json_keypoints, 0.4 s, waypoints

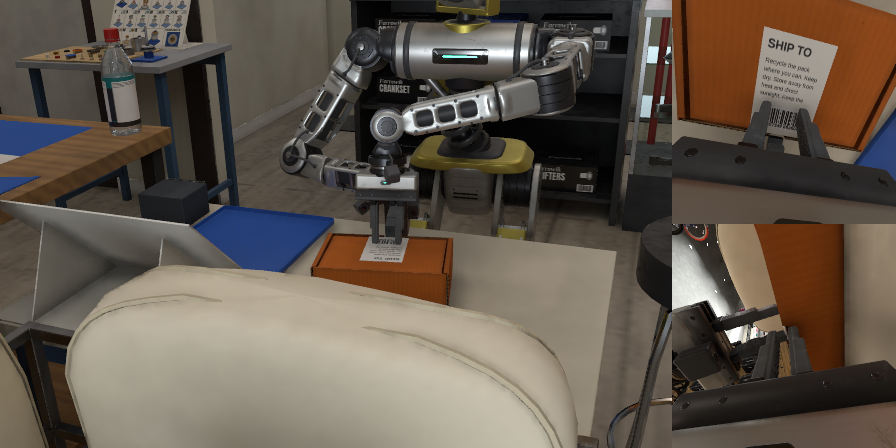R 423 -69 79, 99 14 -10, -10 -1 -99, 13. L 473 -64 88, 17 2 -99, 14 -99 0, 32. Base. Camera 1684 283 640, -87 -32 -38, -33 94 -4
{"right": {"points": [304.8, -85.7, 91.5, 424.8, -69.3, 95.4, 421.3, -69.6, 62.6]}, "left": {"points": [453.2, -66.2, 206.3, 476.6, -89.3, 88.0, 469.6, -37.8, 88.0]}, "base": [0.0, 0.0, 0.000]}

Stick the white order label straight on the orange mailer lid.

{"right": {"points": [304.9, -85.7, 91.1, 424.9, -69.2, 95.0, 421.4, -69.5, 62.2]}, "left": {"points": [464.0, -64.6, 205.2, 488.2, -87.5, 87.0, 481.1, -36.0, 87.0]}}
